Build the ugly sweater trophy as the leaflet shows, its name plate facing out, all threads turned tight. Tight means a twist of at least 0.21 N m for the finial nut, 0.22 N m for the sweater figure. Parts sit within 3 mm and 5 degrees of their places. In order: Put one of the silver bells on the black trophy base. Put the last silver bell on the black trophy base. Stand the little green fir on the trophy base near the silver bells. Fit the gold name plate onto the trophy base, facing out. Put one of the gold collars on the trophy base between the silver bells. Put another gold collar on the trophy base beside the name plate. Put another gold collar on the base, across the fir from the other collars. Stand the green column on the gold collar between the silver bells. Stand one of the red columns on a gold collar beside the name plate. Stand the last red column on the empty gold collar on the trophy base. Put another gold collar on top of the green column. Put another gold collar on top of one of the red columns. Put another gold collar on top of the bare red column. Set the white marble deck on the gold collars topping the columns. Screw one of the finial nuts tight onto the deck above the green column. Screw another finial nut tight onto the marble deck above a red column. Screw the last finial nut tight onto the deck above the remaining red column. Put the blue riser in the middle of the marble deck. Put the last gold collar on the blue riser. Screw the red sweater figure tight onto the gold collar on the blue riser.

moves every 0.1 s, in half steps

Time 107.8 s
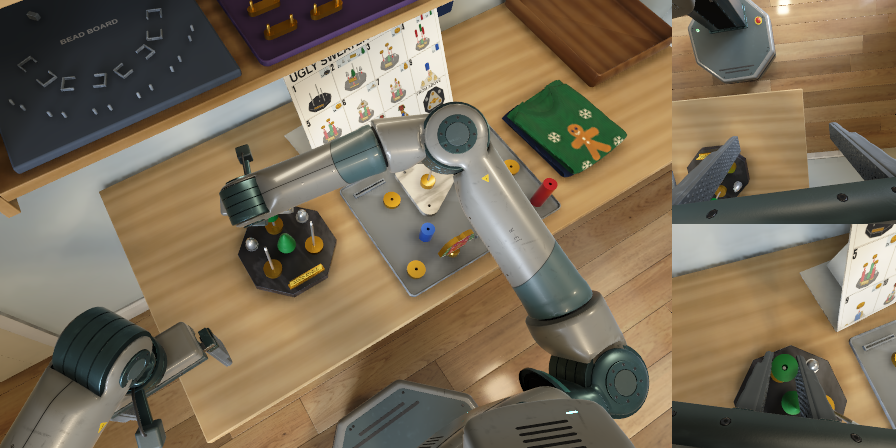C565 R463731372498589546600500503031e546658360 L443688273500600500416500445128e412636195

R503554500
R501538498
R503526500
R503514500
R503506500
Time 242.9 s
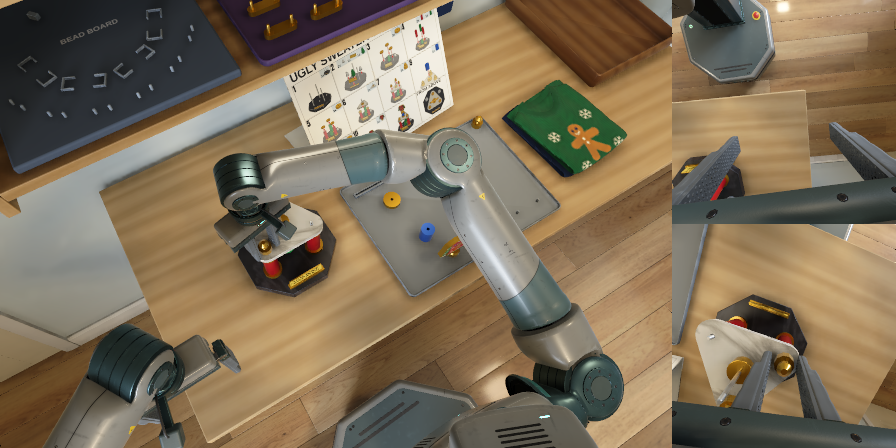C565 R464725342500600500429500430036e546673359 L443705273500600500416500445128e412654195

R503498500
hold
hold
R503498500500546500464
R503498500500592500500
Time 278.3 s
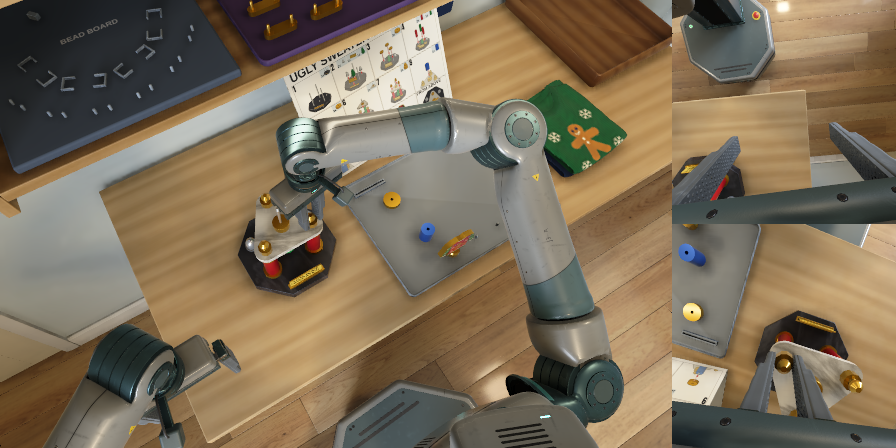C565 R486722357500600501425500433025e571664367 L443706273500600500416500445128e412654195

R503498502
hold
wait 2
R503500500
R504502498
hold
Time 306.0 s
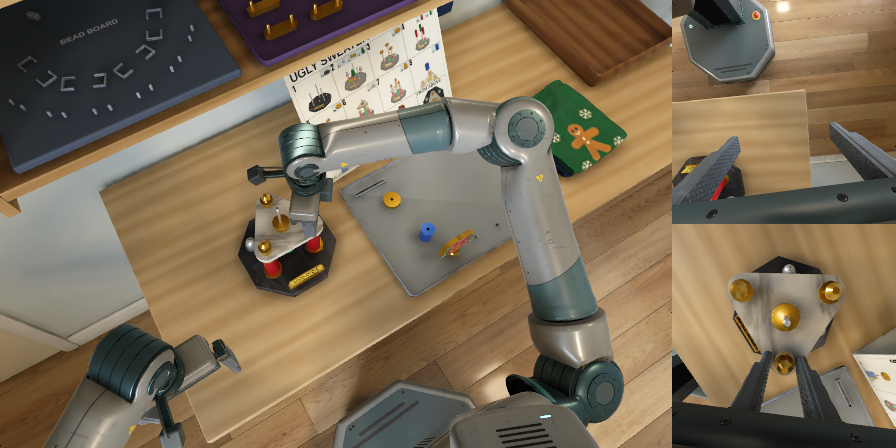C565 R487726357500600500510500600036e572661366 L443705273500600500416500445128e412654195

R503498500500368500500
R503498500500362500500e492528511
R503500500500358500500
R502498501500356500500
R503500500500356500500e490538515
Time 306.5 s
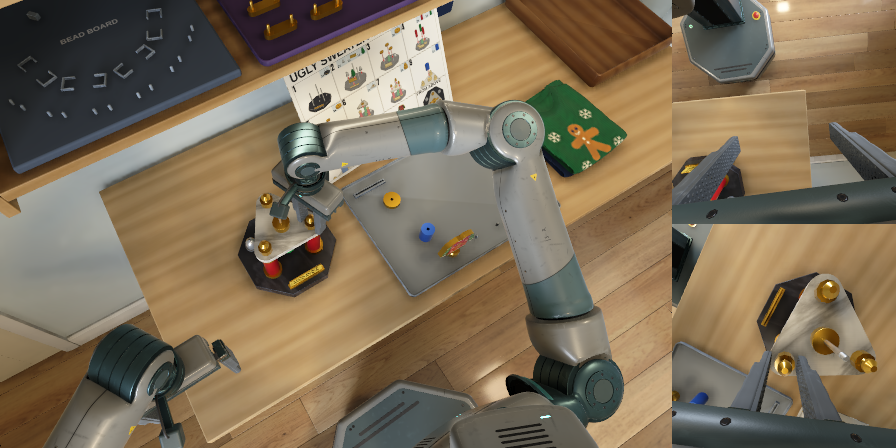C565 R487726357500600500415500552036e571668369 L443705273500600500416500445128e412654195

R503498500500356500500
R503498500500388500500
R501498498500436500500
hold
R501498498500494500500
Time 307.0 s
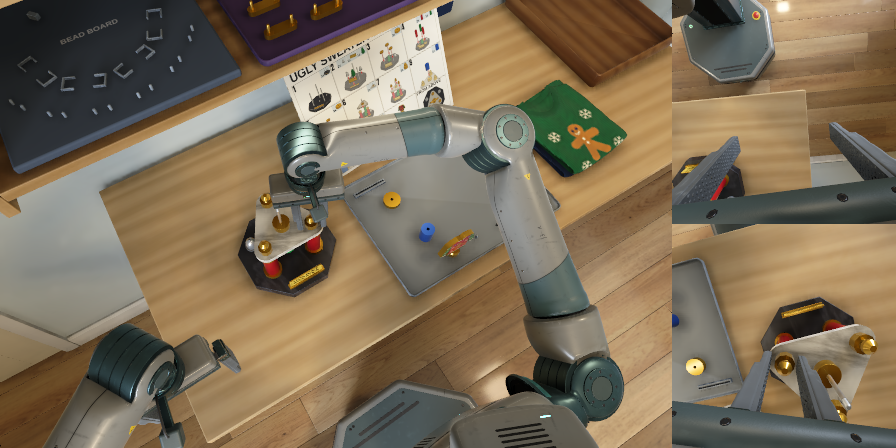C565 R486726357500600500401500485036e569673370 L443705273500600500416500445128e412654195

R503498500
hold
R503498500500514500464
R503498500500552500500
R504498498500594500500e504476491
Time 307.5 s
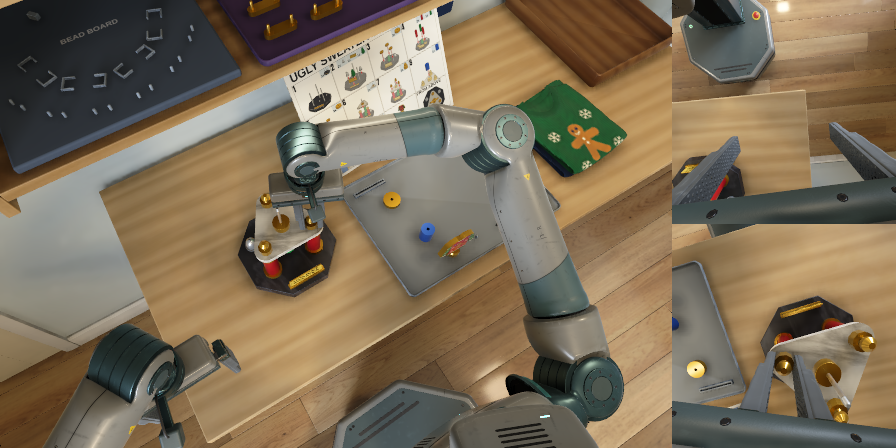C565 R486726357500600499400500494025e569672370 L443705273500600500416500445128e412654195

R504498498500622500500
R504498498500632500500
R504498498500636500500e503466485
R504498498500636500500
R504498498500636500500
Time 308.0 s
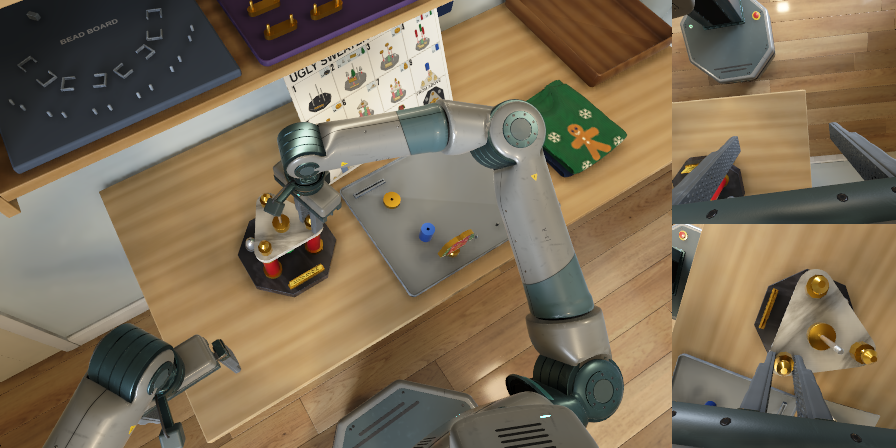C565 R486726357500600500429500570025e571665367 L443705273500600500416500445128e412654195

R504498498500636500500e501464481
R504498498500636500500
R504498498500634500500
R504498498500634500500e498460474
R504498498500636500500
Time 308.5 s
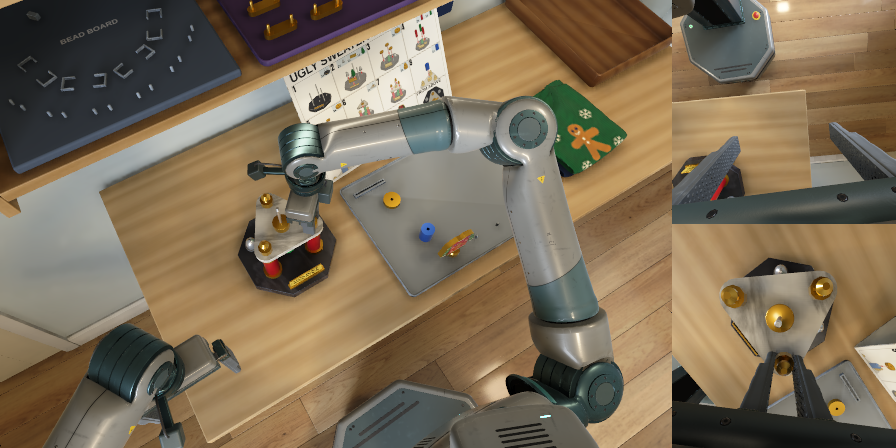C565 R486726357499600500530500595025e572657363 L443705273500600500416500445128e412654195

R504498498500636500500
R504498498500636500500
R504498498500636500500e493458465
R504498498500636500500
R504498498500636500500
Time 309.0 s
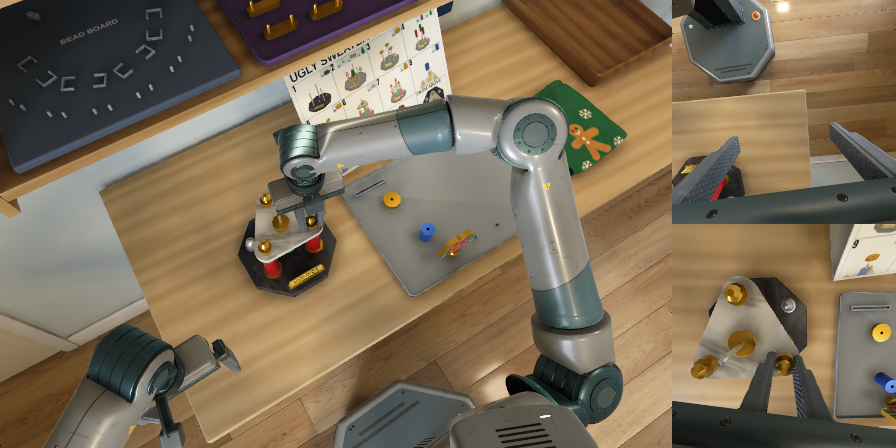C565 R486726357500600501597500526025e571648356 L443705273500600500416500445128e412654195

R504498498500622500500
R504498498500582500500
R504498498500542500500
hold
hold
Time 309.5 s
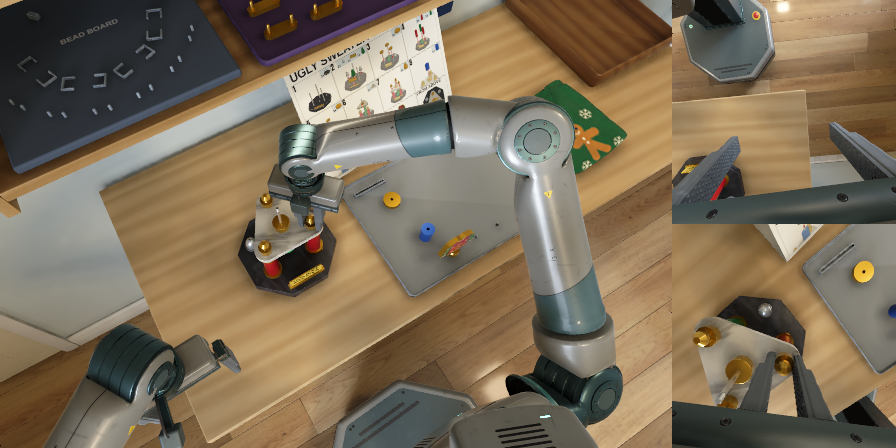C565 R486726357500600501596500472025e570643352 L443705273500600500416500445128e412654195

hold
R504498498500502500517
hold
hold
R507494517499502502500
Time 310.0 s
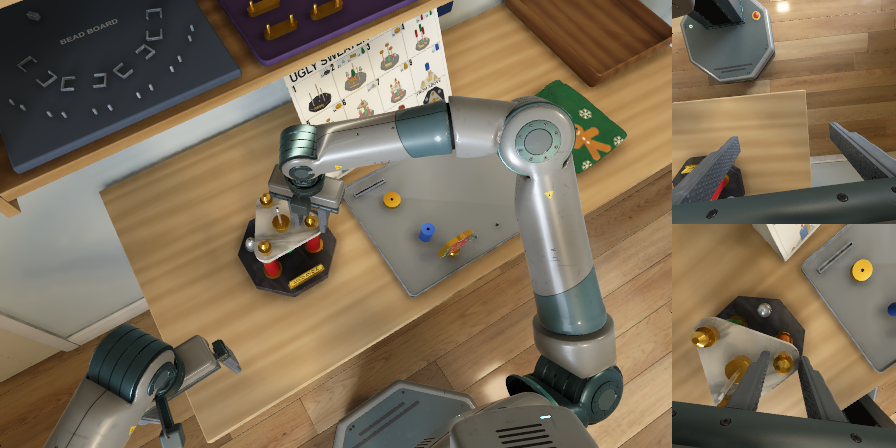C565 R487726356500600501596500471042e570643352 L443705273500600500416500445128e412654195

R516486540496502502500
R532488566493502503500
R547498582488504504500e544530541
R565514588485504504500
R575528587484504506500
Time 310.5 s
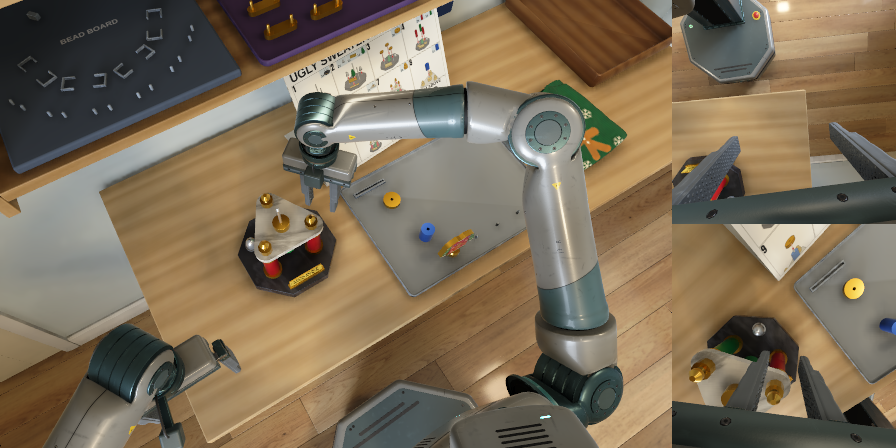C565 R492725368499600496595500469042e578647358 L443705273500600500416500445128e412654195

R580538581483504507500
R579540578484504506500
R572538568485504504500
R558530556488504504500
R539520535
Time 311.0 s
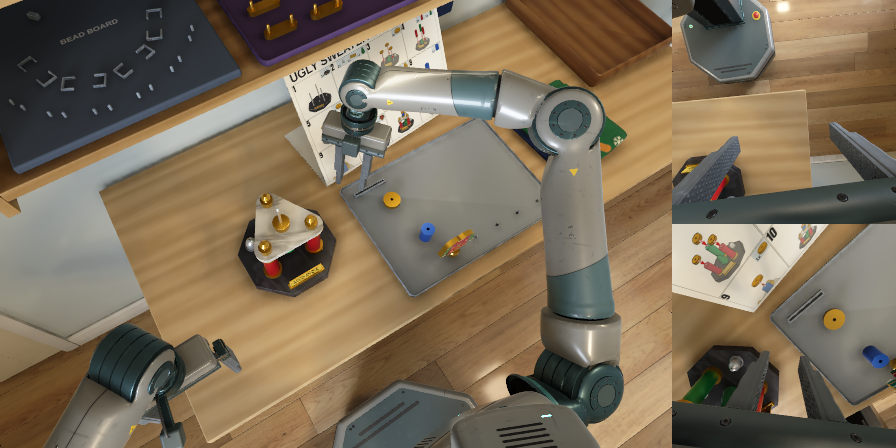C565 R508734386494598482594500466042e592658368 L443705273500600500416500445128e412654195

R522508518
hold
R503498500
hold
hold
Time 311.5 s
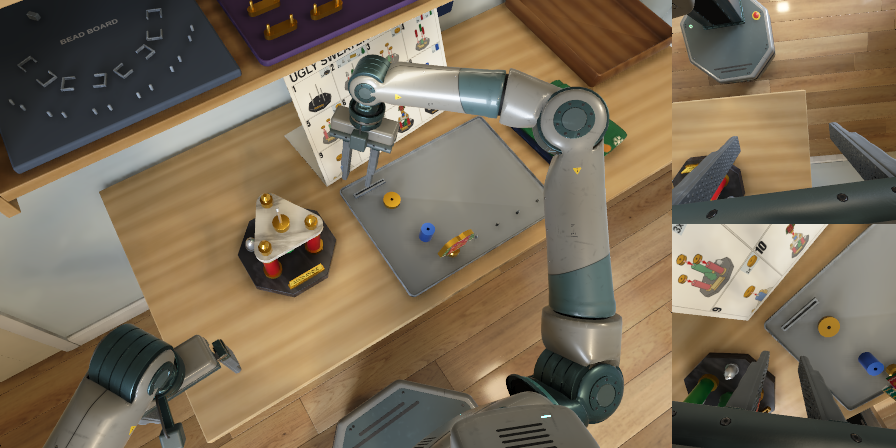C565 R511735388493598481594500466042e595660369 L443705273500600500416500445128e412654195

hold
hold
hold
R500498497
hold
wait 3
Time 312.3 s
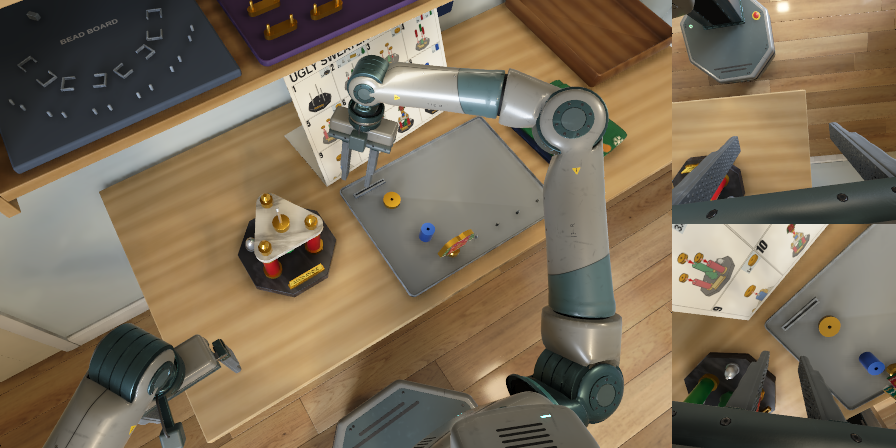C565 R511735388493598481594500466042e594660369 L443705273500600500416500445128e412654195

B499504498
B498512492
B497524483
B496535476
B495545470
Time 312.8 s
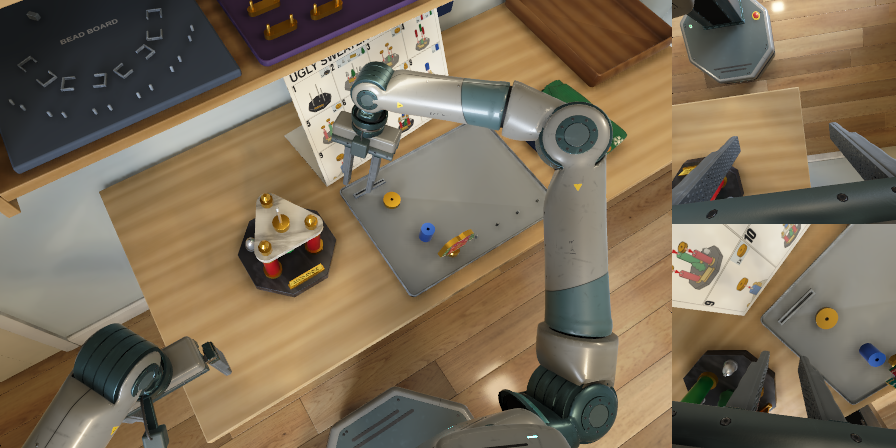C565 R511735383492598482592500460042e594660361 L437705272500600500413500450128e403654196

B494553464
B494559459
R501498498 B494563457
B493565455
B493566455
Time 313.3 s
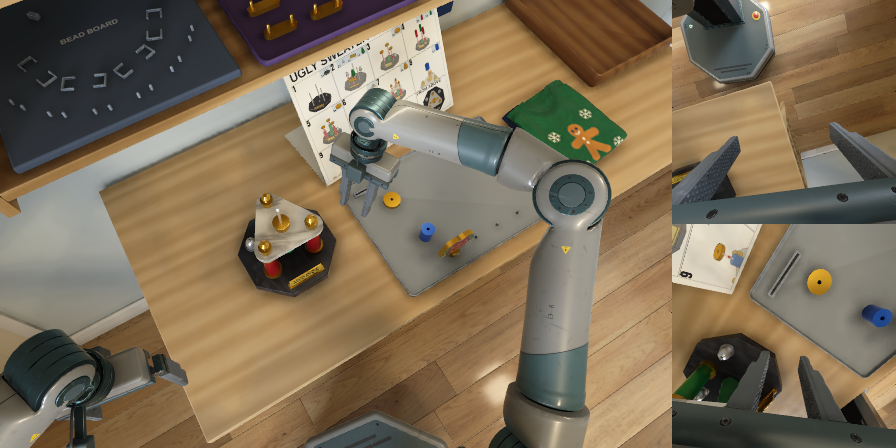C565 R509735369489598483584500446042e588660336 L418705271500600500406500465128e375654201

B493564456
B494560458
B494554462
B495547468
B496538474
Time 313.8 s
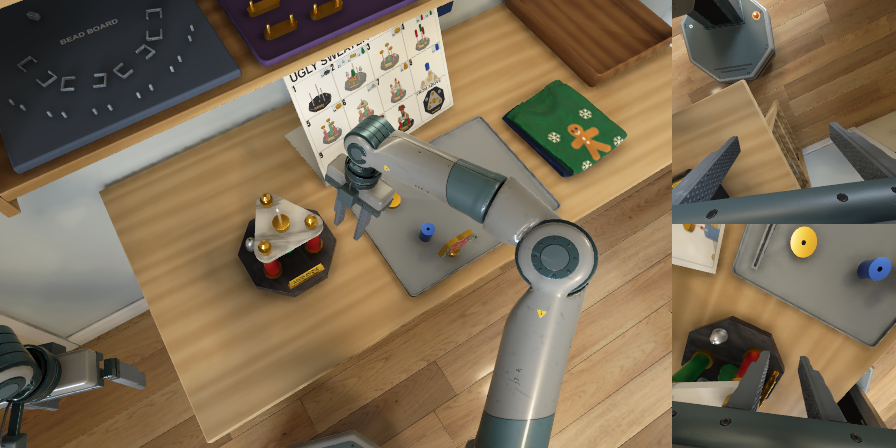C565 R505735357487598485576500435042e578660312 L402706273500600500402500478128e348654210

B497528481
B498516488
hold
hold
hold
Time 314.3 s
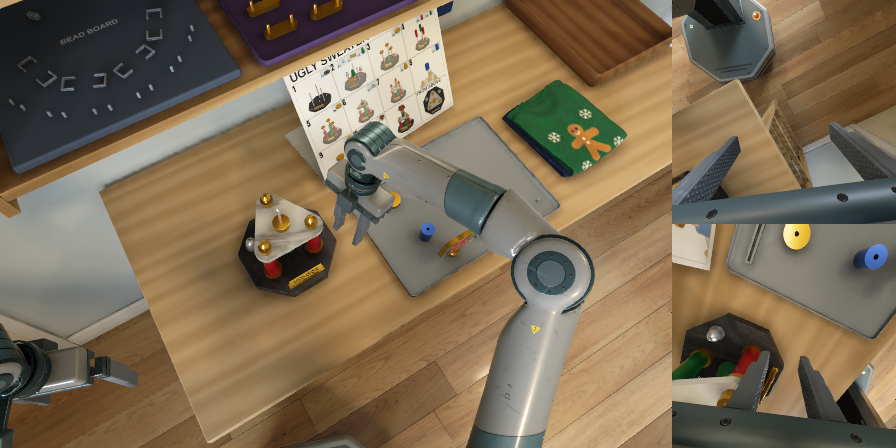C565 R505735355487598485574500433042e576660306 L399705274500600500402500481128e341654214

hold
hold
hold
hold
hold
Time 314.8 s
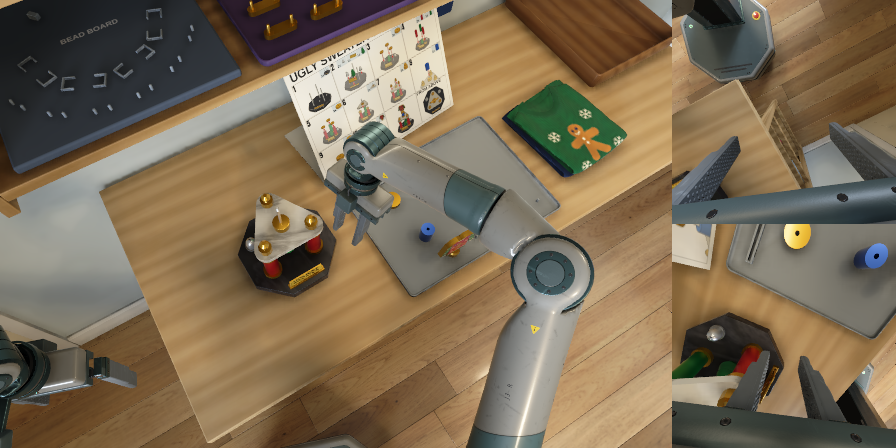C565 R505735355487598485574500433042e576660306 L399705273500600500402500481128e341654213

R529506504498510503500
R559514507493522507500
R594524515489536512500e595554491
R614528519488544516500
R626532523487550518500
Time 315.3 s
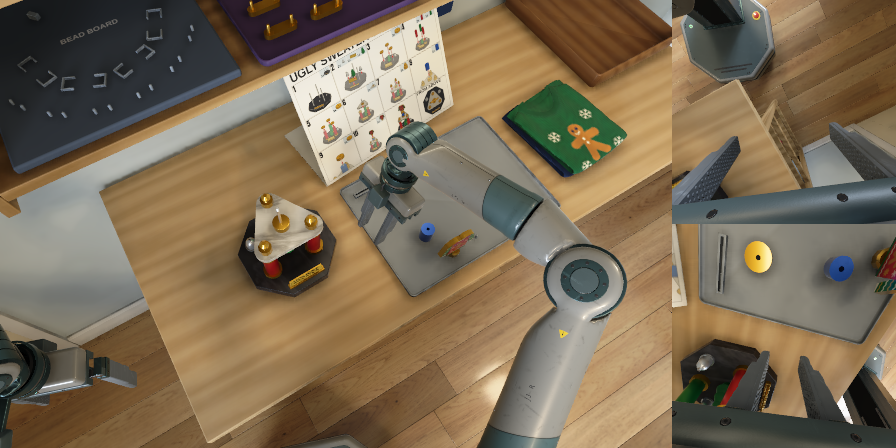C565 R520739357476596483558500419042e589666304 L399705274500600500402500481128e341654213

R629534525489550519500
R626532526491550520500e608566461
R622532525492548519500e602572459
R607528522494542515500
R586520517496534512500
